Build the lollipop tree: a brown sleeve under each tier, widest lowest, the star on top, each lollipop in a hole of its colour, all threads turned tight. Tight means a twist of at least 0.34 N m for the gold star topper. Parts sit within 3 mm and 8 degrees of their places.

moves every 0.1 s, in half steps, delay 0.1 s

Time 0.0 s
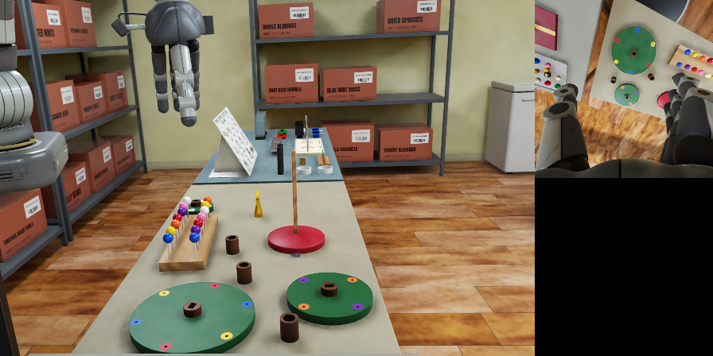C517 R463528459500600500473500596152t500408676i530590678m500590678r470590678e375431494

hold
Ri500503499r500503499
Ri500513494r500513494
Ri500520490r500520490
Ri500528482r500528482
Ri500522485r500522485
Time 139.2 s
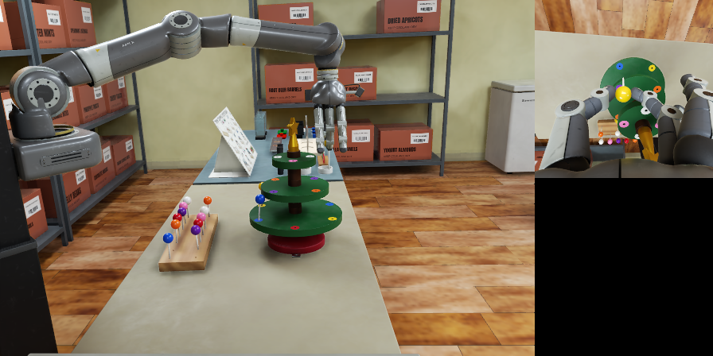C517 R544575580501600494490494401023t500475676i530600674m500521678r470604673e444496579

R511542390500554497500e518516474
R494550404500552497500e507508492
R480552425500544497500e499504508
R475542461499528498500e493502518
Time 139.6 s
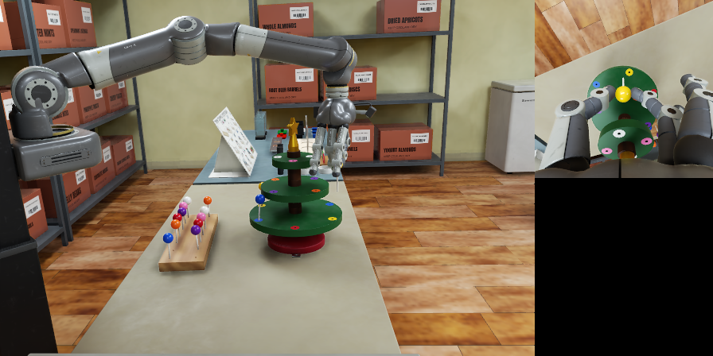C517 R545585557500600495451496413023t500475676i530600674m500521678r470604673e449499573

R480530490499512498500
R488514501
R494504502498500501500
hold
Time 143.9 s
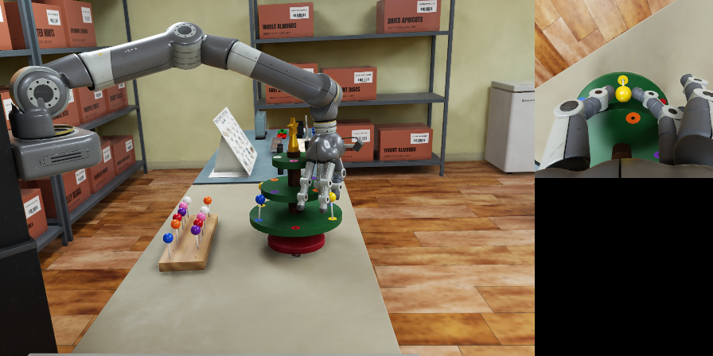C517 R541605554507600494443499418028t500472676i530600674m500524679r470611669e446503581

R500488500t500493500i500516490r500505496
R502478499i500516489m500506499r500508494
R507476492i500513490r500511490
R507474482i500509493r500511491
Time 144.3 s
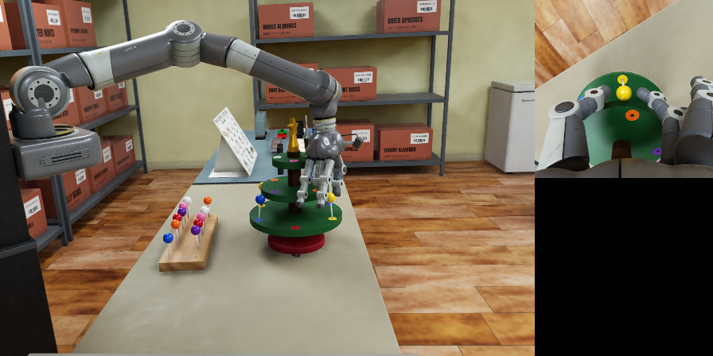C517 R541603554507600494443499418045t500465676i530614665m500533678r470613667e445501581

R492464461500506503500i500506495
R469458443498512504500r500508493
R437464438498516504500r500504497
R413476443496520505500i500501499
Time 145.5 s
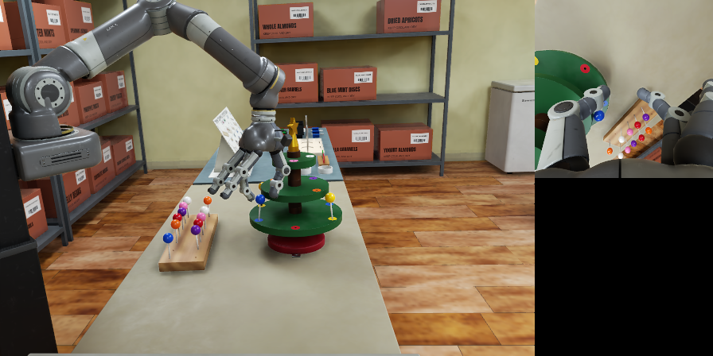C517 R491593531493599489418488444046t500464676i530624657m500534678r470624657e427479592

R386520503497522510500
R388522506497522510500
R387526511499522511500
R388530516500520510500
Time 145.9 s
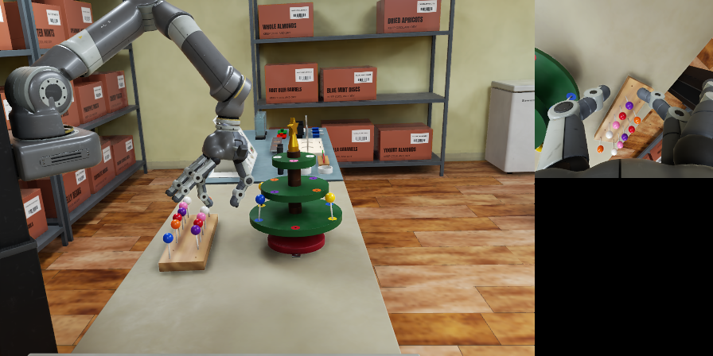C517 R466597531485598489411482459046t500464676i530624657m500533678r470625657e418476598

R391534519499520508500
R398538521500520510500
R410546521500520510500
R431548518501516507500
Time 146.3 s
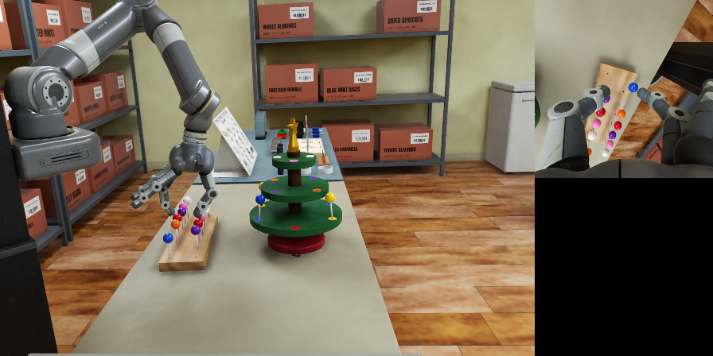C517 R441605535478597492406476474046t500464676i530624657m500534678r470625657e412477604

R459540512501510504500
R482528506501508504500
R496514501
R500504500
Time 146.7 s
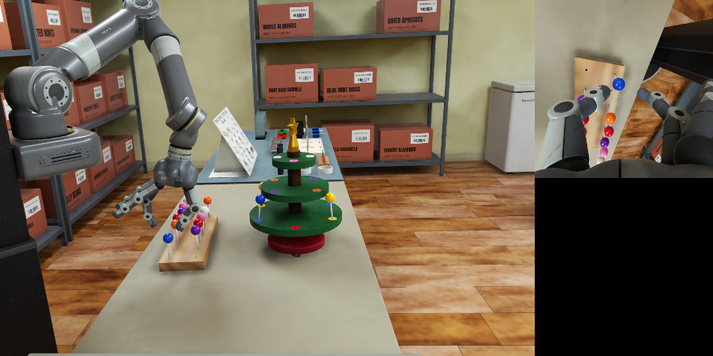C517 R431614538473596495405473483046t500464676i530624657m500534678r470625657e413482607

hold
hold
hold
R500510500t500505500m500495500
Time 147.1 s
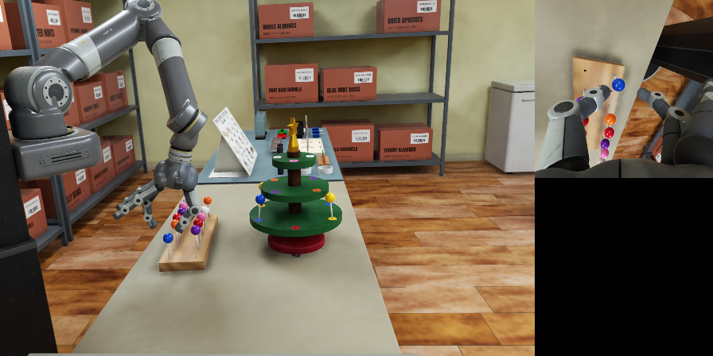C517 R431614538473596495405472483046t500464676i530624657m500534678r470625657e413483607

R498524501
R500534503t500505500
R500536500t500505500m500495500
R500530500t500505500m500495500
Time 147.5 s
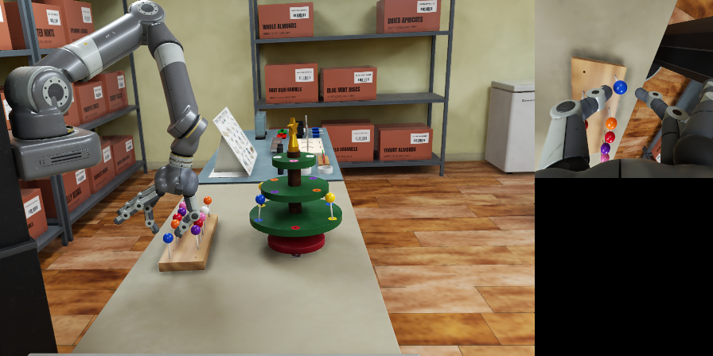C517 R430619538473596495405472483038t500468676i530624657m500529678r470625657e415487607

R500520500t500505500
Rt500505500m500495500
R500502500t500505500m500495500
Rt500505500
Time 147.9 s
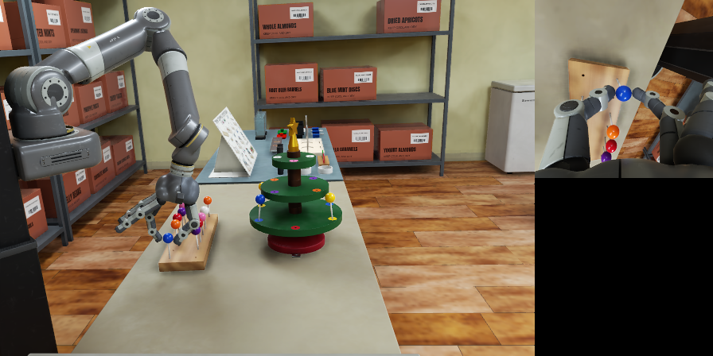C517 R430624539473596495406472483028t500474676i530624657m500524678r470625657e418490607

R500496500t500502499m500498499
R501478502t500504498i500495504m500493497r500495504
R502456506500498500500i500493506m500492497r500493506
R510442523500492500500t500505499i500492506m500492498r500493506
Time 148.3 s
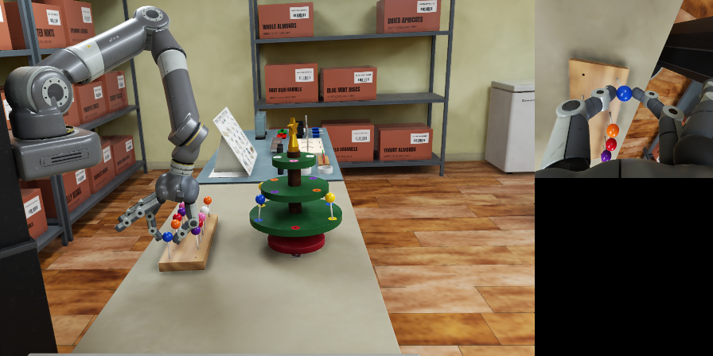C517 R431622539473596495405472483024t500475676i530624658m500523678r470624658e417489607

R520436543500486500500t500505499i500492506r500492506
R535428561500476500500i500492506r500492506
R545420574500468500500i500492505r500492506
R550418578501464502500i500492505r500492505
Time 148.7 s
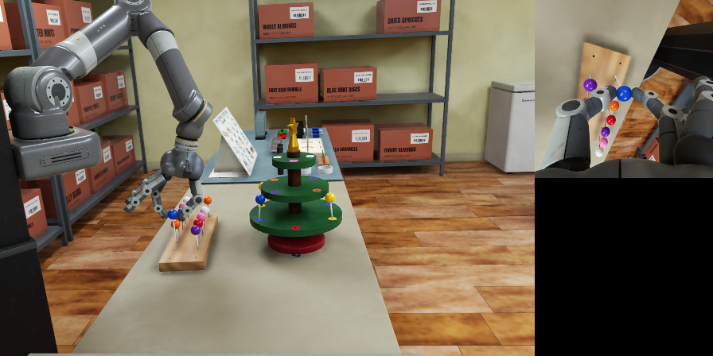C517 R435607547474596492408473472024t500476676i530614665m500523678r470614665e403477609

R556418576501462502500i500492505r500492505
R563418572501462502500
R567420570501462502500i500494504r500494503
R570420565500462500500
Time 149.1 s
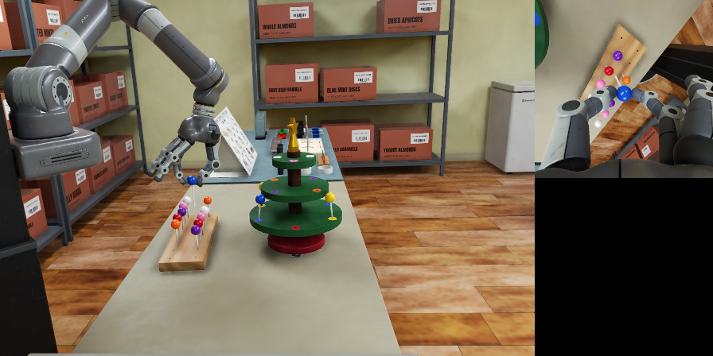C517 R447589564477596486419473448024t500476676i530605671m500523678r470605671e389467608

R573420562500462500500i500496502r500496502
R578422558503462500500
R584426554503464500500
R590428547501464502500
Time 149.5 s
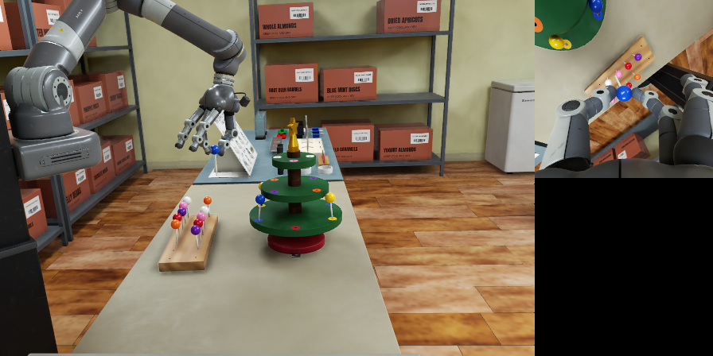C517 R463571577482596480438473426024t500476676i530600674m500523678r470601673e388462604

R593430545501462502500
R599436540502462499500
R603442532502462499500
R610450524501464502500
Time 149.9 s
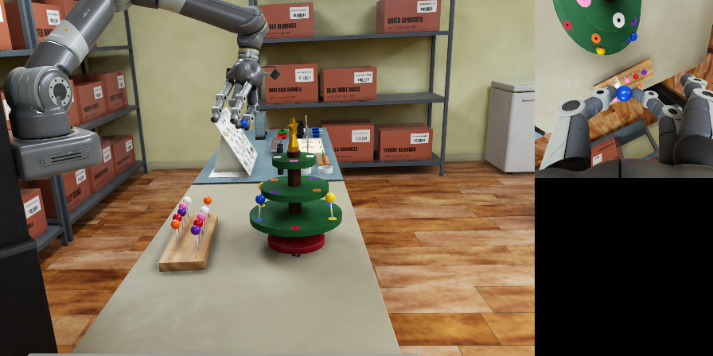C517 R484555587487596476461473412024t500476676i530600674m500523678r470600674e398462600

R613458516501464502500
R619476507503462500500
R621492500503462498500
R618518489502462499500
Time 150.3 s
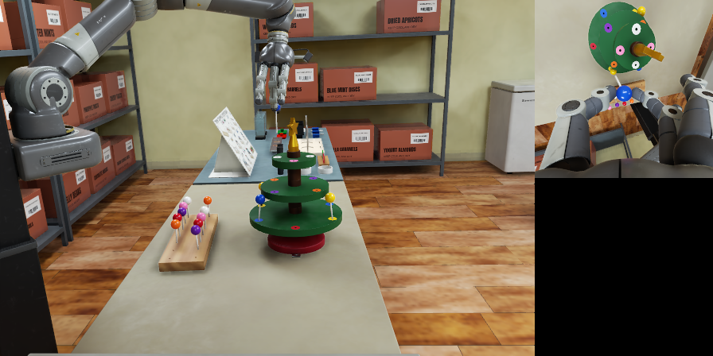C517 R509546591493596473488473404023t500476676i530600674m500523678r470600674e416470595

R611546483502462499500
R595574479502464499500
R577592478502464499500
R557608482503462500500
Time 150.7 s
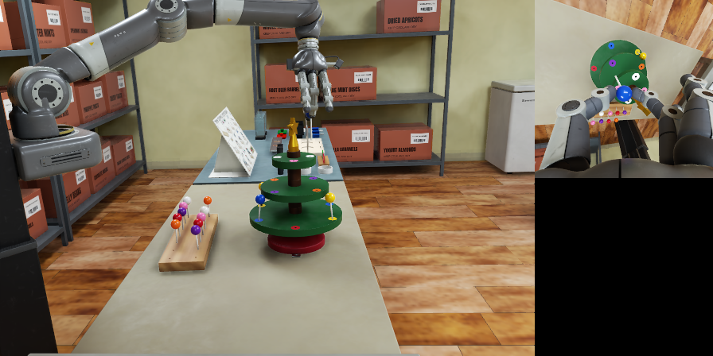C517 R533555588500596473516473405024t500476676i530600674m500523678r470600674e436487586

R540616487503462498500
R524614492503466498500
R512602496502470499500
R506576498500480497500
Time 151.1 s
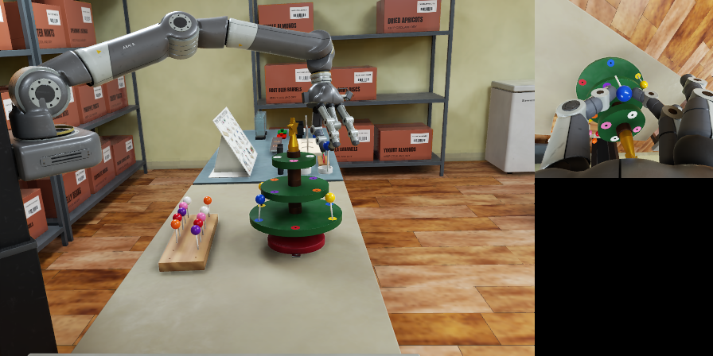C517 R543579584507597475542474413024t500476676i530600674m500523678r470600674e442497584

R502548499500490497500
R498524501
hold
hold
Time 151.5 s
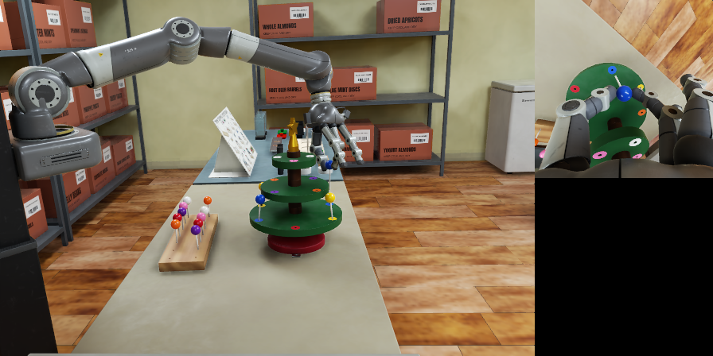C517 R544590584510596476550474417024t500476676i530600674m500523678r470600674e442500585

hold
hold
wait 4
R498514501
R497528502
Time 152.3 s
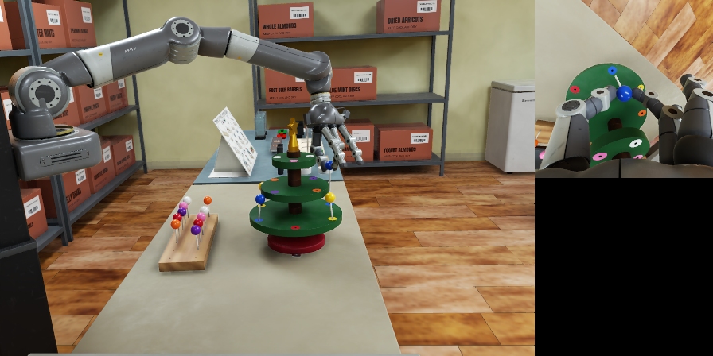C517 R544591584510596476550474417024t500476676i530600674m500523678r470600674e442499585

R497538502
R498540501499500498500
R499534498
R500524500
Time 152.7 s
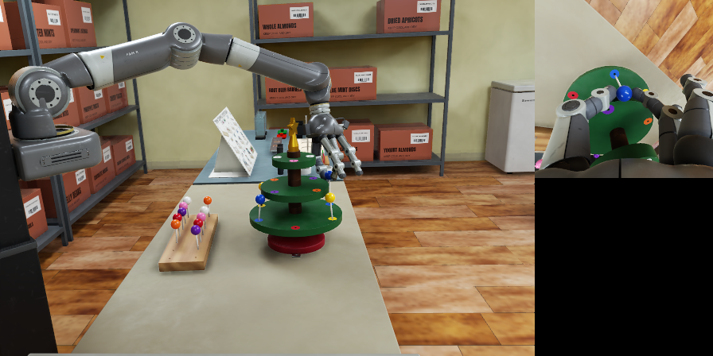C517 R543599584510596475550473417024t500476676i530600674m500523678r470600674e443503586

R500518500500500500500
R500516500
R500514500
R498514501
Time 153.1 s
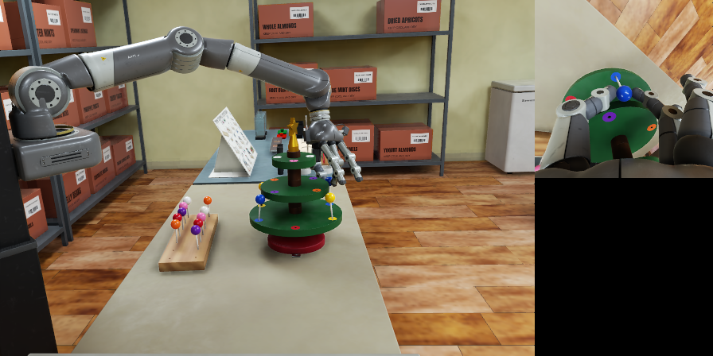C517 R543603584510596475550473417024t500476676i530600674m500523678r470600674e443506586

hold
R500502500
hold
hold
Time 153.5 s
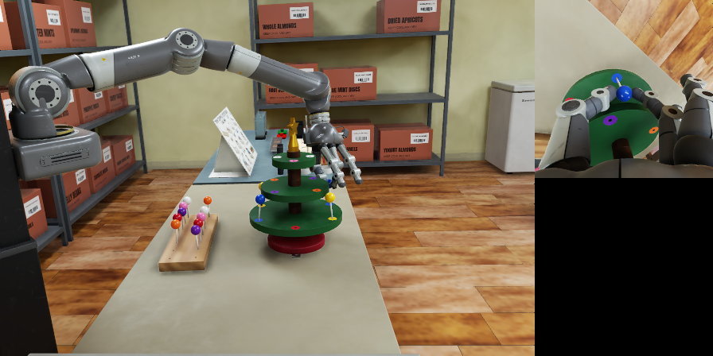C517 R543605584510596475550473417024t500476676i530600674m500523678r470600674e444507586

hold
R496502498502500496500t500502499m500496499e488490514
R492502496505500491500t500501500m500499500e480474523
R492500496505500491500t500498500m500502500e481468515
R493498498502500493500t500497500m500503500e489474506
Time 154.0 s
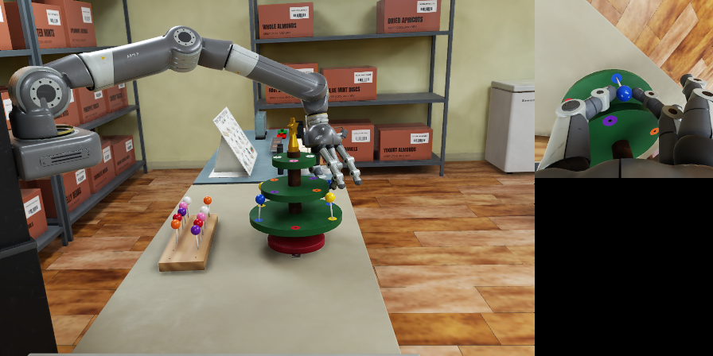C517 R542605584514596477549473417024t500475676i530600674m500523678r470600674e441504589

Rt500496500m500504500e492490506
Rt500492500i500507496m500507500r500507496
R500490503t500491500i500515491m500508500r500515491
R499480506i500519488r500518488
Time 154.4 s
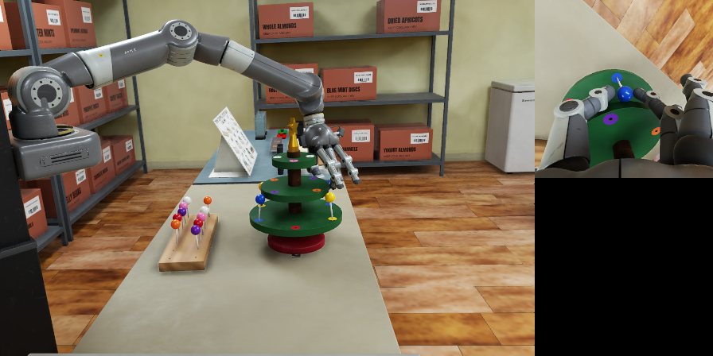C517 R542605584517596478548473417033t500471676i530601673m500527678r470601673e439501590

R503476510i500517488r500515490
R507476522i500511492r500511492
R500470548500498500500i500506495r500507495
R485466575500496503500i500503497r500503497
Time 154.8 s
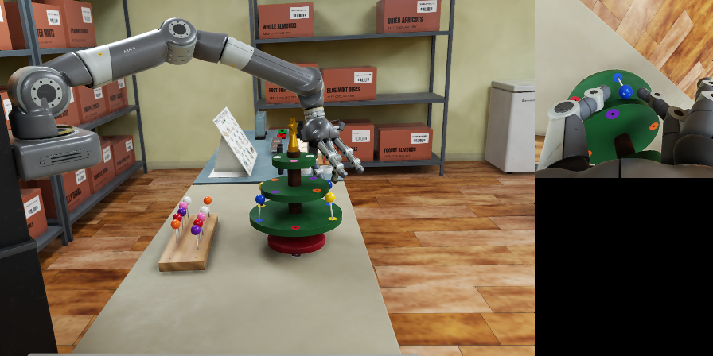C517 R542600587517596478548473417046t500464676i530621660m500533678r470621660e439500590

R460468592500494503500i500502498
R441476596500492503500
R426482590499492506500r500501499
R416488580499494506500
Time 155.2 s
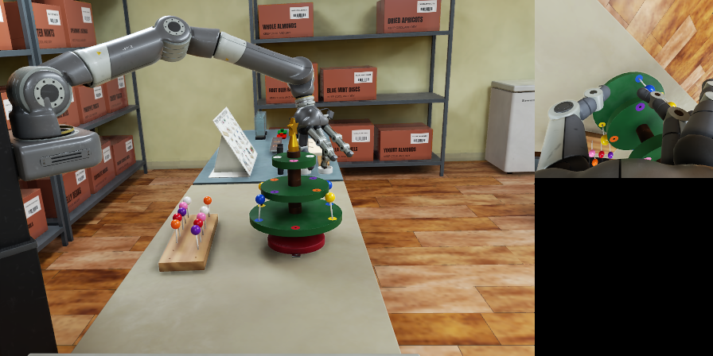C517 R534594606516596479552474419046t500464676i530624657m500533678r470624658e432497597

R405492571499494506500
R397496560499492506500
R390500547499492506500
R386502533499492506500
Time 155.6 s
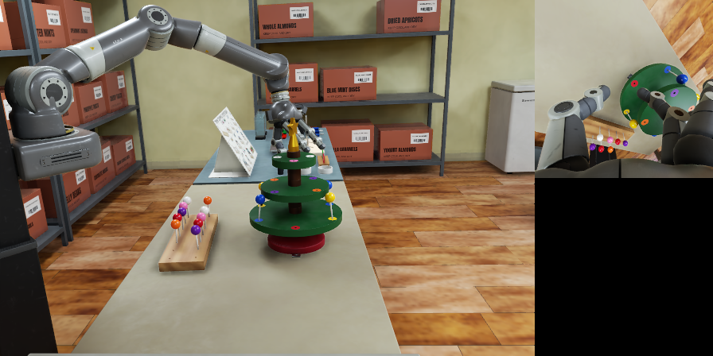C517 R514592622514597479557475422046t500464676i530625657m500533678r470624657e417488606

R384506514498492504500
R382510498496492505500
R383512479498494507500
R387514466499494506500
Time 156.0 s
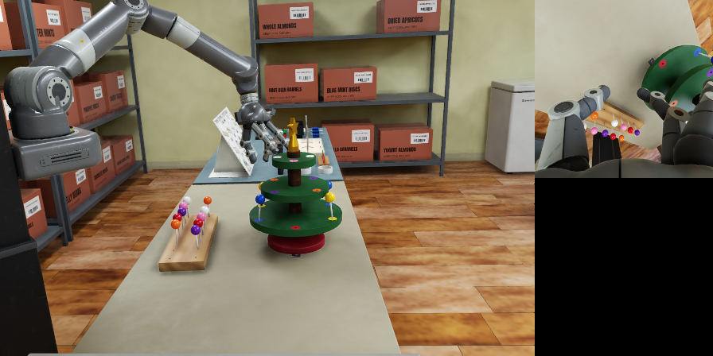C517 R487593626512597479563476426046t500464676i530625657m500533678r470624657e399476610

R393516454499492506500
R398518443496492505500
R405520432496494505500
R410522426498494507500
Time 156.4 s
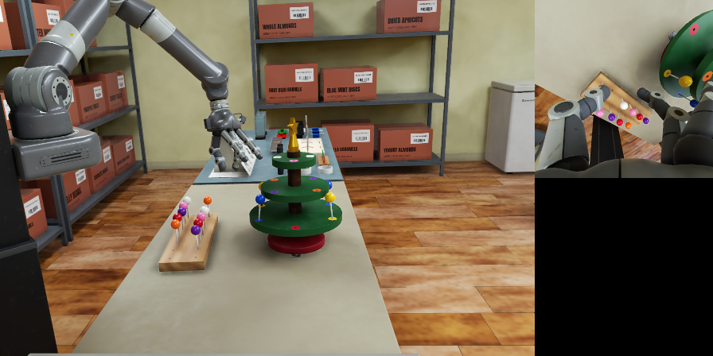C517 R463597616511597479568478430046t500464676i530625657m500533678r470624657e386464607

R415524419498494507500
R423526413498494504500
R427530409498492504500
R432532409496492505500
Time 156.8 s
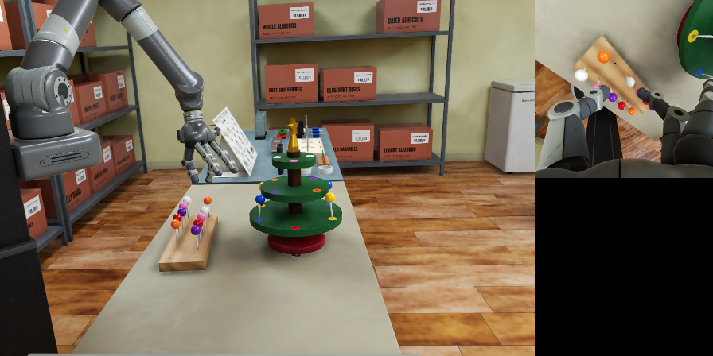C517 R444602598508597479572479434046t500464676i530625657m500533678r470624657e381456600

R444536414496494505500
R455538426498494504500
R472534451
R488526474500498503500
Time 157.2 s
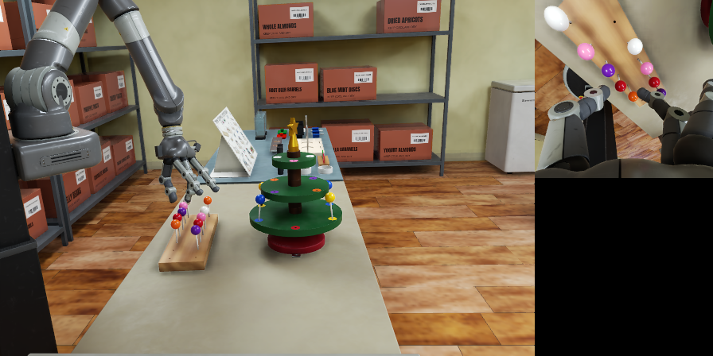C517 R431610579507597478577480439046t500464676i530625657m500533678r470624657e385453596

R495516491
hold
hold
hold
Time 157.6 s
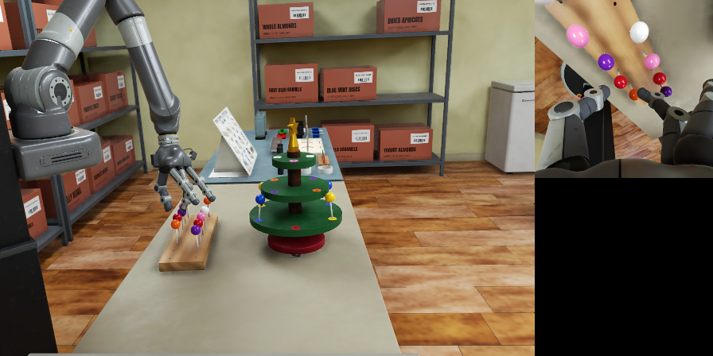C517 R429614576506597477577481439046t500464676i530625657m500533678r470624657e389455597

hold
R500510500t500505500m500495500
R500522500t500506500
R500534500m500494500
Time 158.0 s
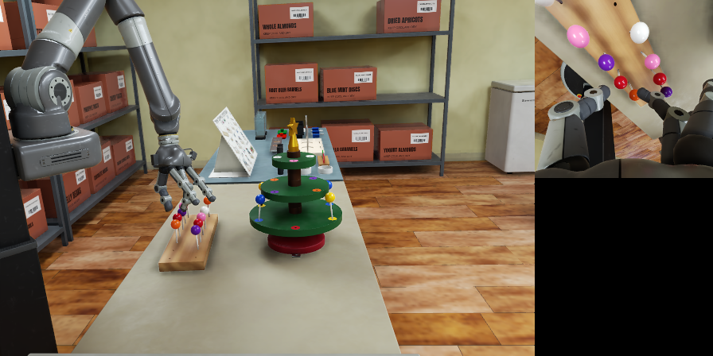C517 R429615576506597477577481439045t500465676i530625657m500533678r470624657e390456597

R500538500t500506500m500494500
R502530499t500506500m500495500
R500518500t500506500m500495500
R500508500t500506500m500494500
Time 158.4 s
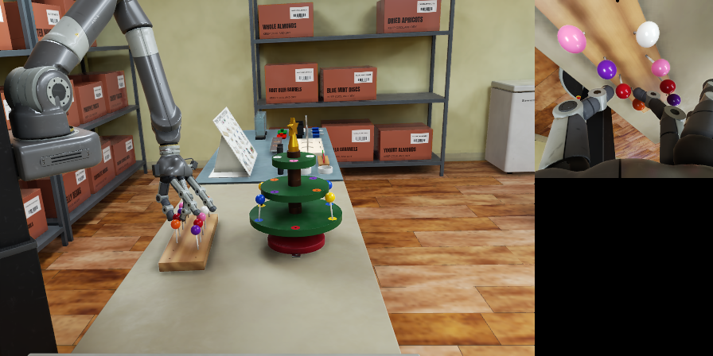C517 R429623576506597477577481440031t500472676i530625657m500526678r470624657e396461600

R500502500t500505500m500495500
Rt500501499m500497499
R500496500t500504498i500496504m500493497r500496504
R500478500i500493506m500492497r500493506
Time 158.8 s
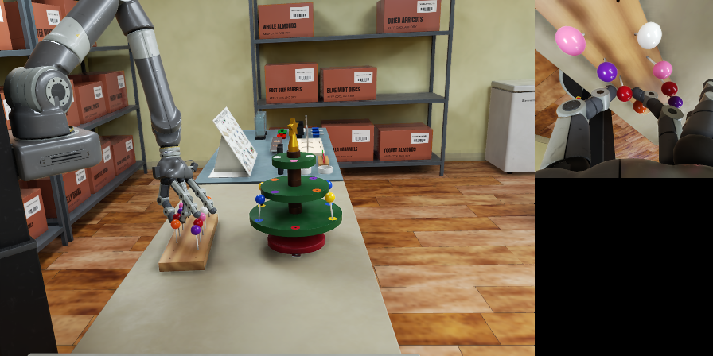C517 R429624576506597477577481439025t500476676i530625657m500523679r470624657e397462601

R499456498t500506498i500493506m500492497r500493506
R500442500500498500500i500492506r500492506
R505432504500496500500i500492506r500492506
R523416513498490501500i500492506r500492506
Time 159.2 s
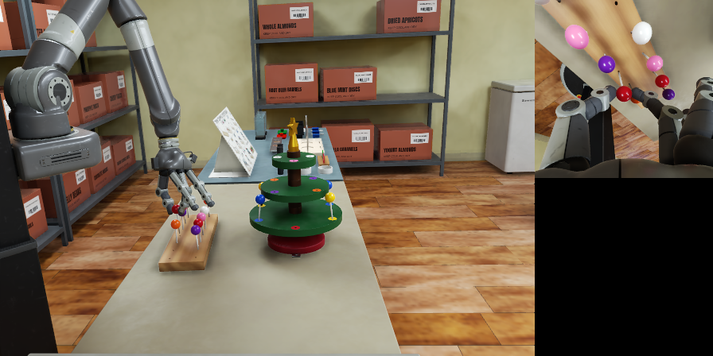C517 R429615576506597478578481440023t500476676i530618663m500522678r470617663e390456597

R539404521498484501500i500492505r500492505
R558408529498484501500i500493505r500493504
R573420535498484501500
R585432541498482501500i500495503r500494503
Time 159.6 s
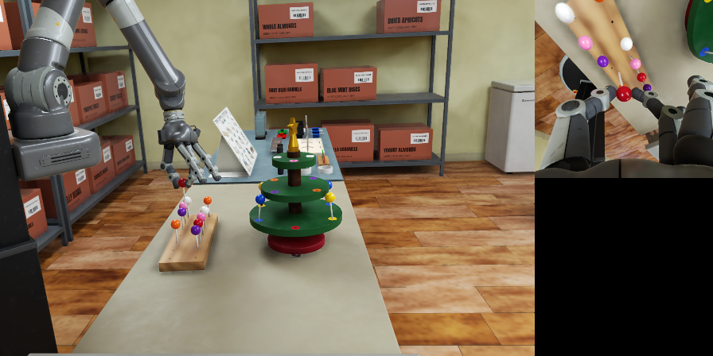C517 R437595580508597479583482448023t500476676i530608670m500522678r470607670e379445587

R591442543498482501500i500499500r500494503
R597454544498484501500
R600464544498482501500i500499500
R603470544500482500500i500496502
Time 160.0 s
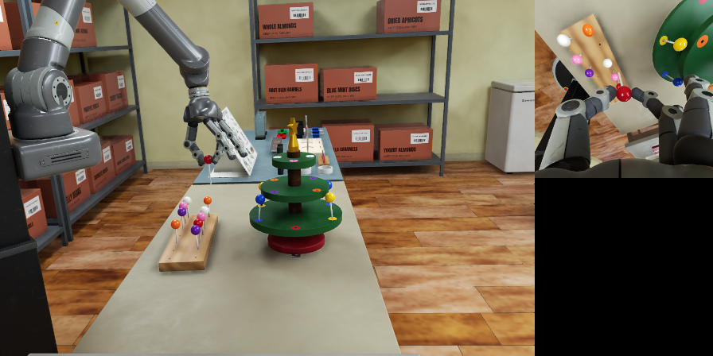C517 R457582589509597479590483459023t500476676i530605671m500522678r470601673e383445585

R604476543500484500500
R605484540500484500500
R609492540500482500500
R609500537502482499500
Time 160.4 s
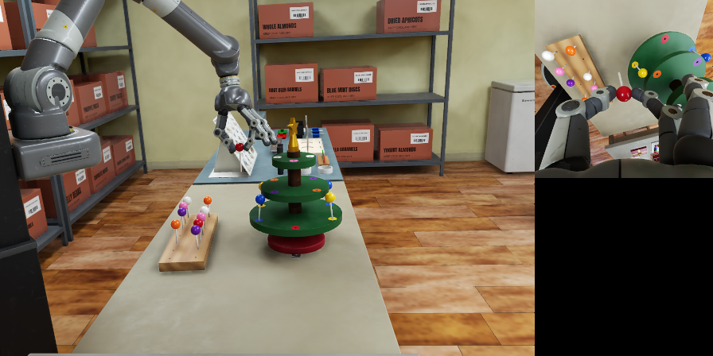C517 R480577599511597480595484472023t500476676i530601673m500522678r470600673e395452590

R609508530502484499500
R608522522502484499500
R605534512502482499500
R584548491502484499500
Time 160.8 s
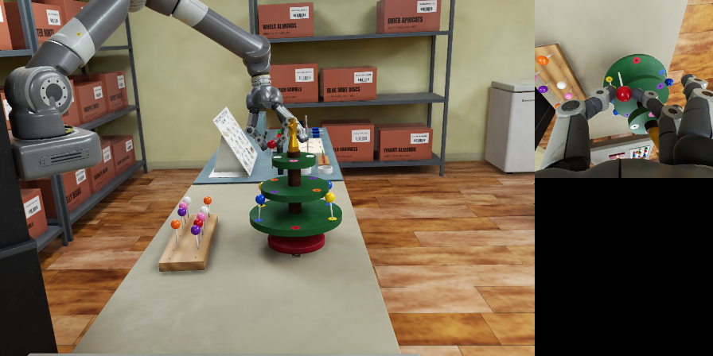C517 R504578606513597481598484485023t500476676i530601673m500522678r470600673e412465594

R559554472502486499500
R531542471
R508526478500496497500
R499512488500498497500
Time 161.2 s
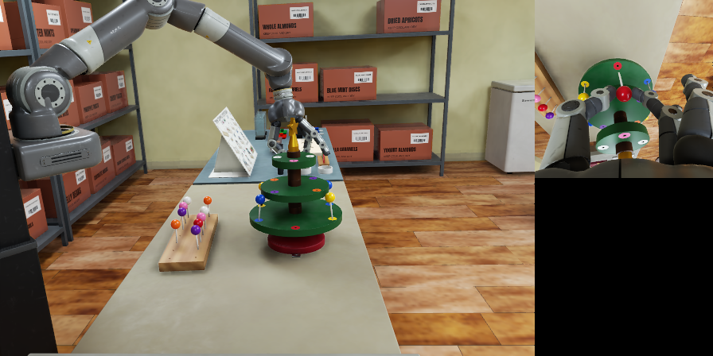C517 R519589602514597482599485494023t500476676i530601673m500522678r470600673e424476592

hold
hold
hold
hold
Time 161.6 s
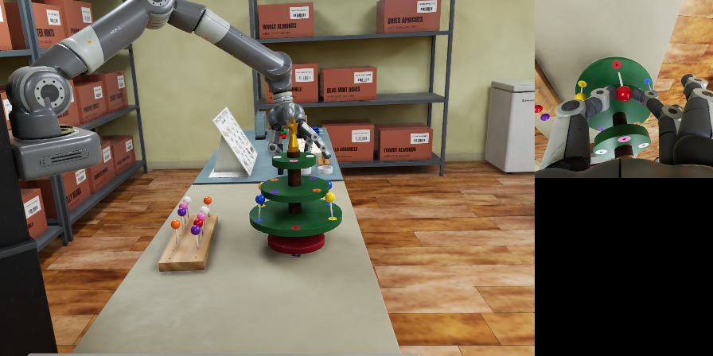C517 R519590600515597483599484495023t500476676i530601673m500522678r470600673e424475591

hold
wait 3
R499514498
R497530500
R498540501
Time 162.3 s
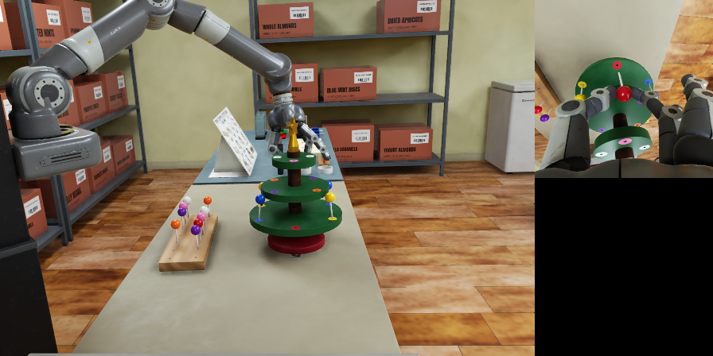C517 R518592600515597483599484495023t500476676i530601673m500522678r470600673e425476592

R500540500502500499500
R499532498
R499524498
R500520500
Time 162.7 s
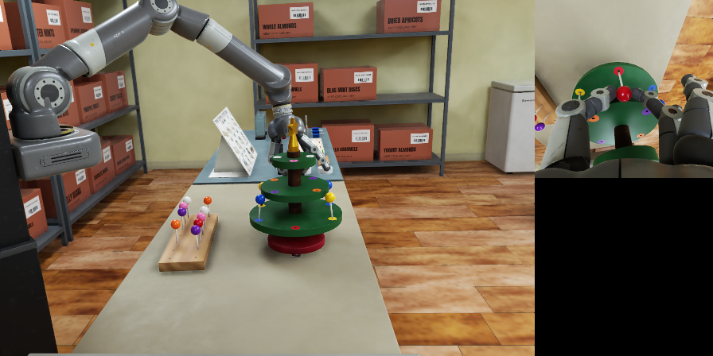C517 R518600600515597483599484495023t500476676i530601673m500522678r470600673e426479593

R500516500
R500514500
R500514500
hold
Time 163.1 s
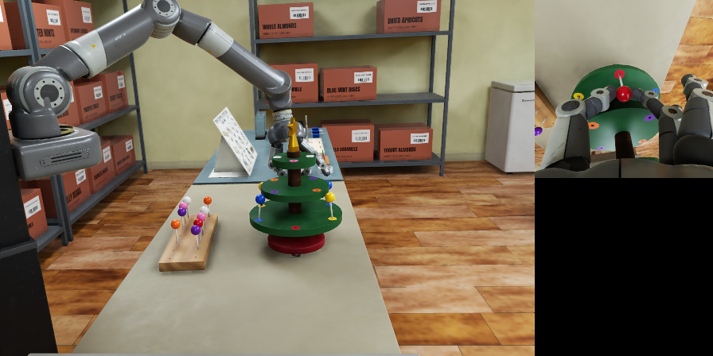C517 R518604600515597483599484495023t500476676i530601673m500522678r470600673e428482593

hold
R499500498
hold
R500500500
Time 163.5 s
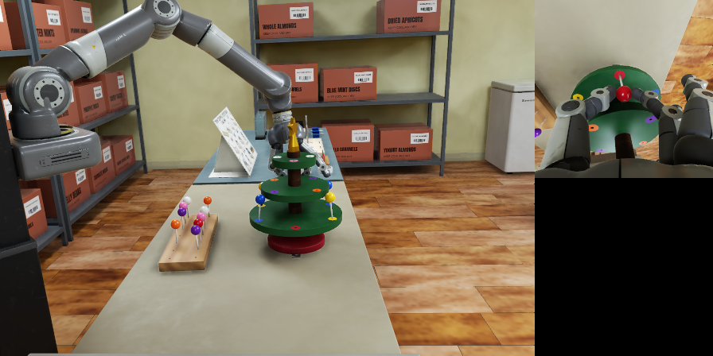C517 R518605600515597483599484495023t500476676i530601673m500522678r470600673e428482593

hold
Rt500504499i500499500m500494499
R501502504496500501500t500501500m500498500
R501502507490500500500t500499500i500501500m500501500
R499502508490500500500t500498500i500501500m500502500
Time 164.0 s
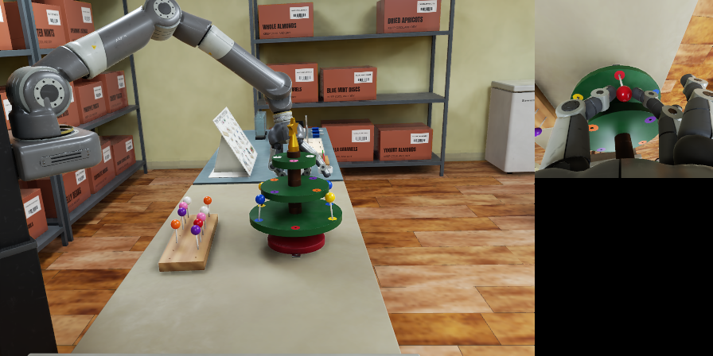C517 R518605601515597481599484495025t500475676i530600673m500523678r470600673e428483594

R501500507493500501500t500496500m500503500
Rt500495500m500504500
R500498500t500491500i500511493m500509500r500512493
R497488500i500516490r500518489
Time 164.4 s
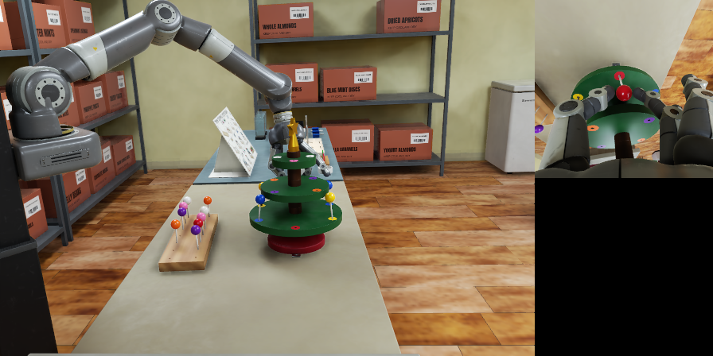C517 R518605602515596477599484496032t500471676i530602673m500527678r470600673e427486597

R497480502i500516489r500519488
R494476512i500513490r500513490
R490476526500504500500i500509493r500508494
R473470544502520499500
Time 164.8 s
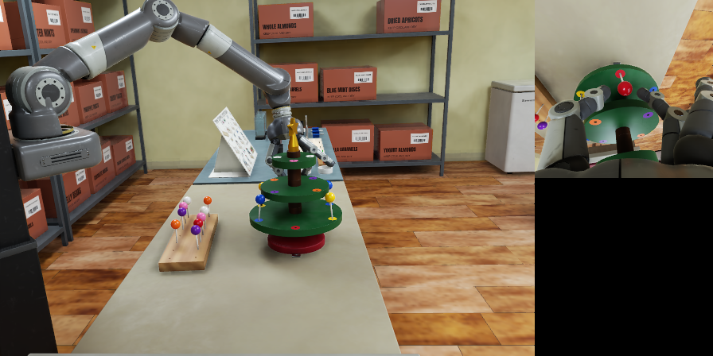C517 R517601604515596477599484495045t500465676i530620661m500533678r470620661e426484597

R450466556503540500500i500503497r500505496
R426472558504556499500i500501499r500505496
R407484549505568496500r500503497
R395494531505572496500
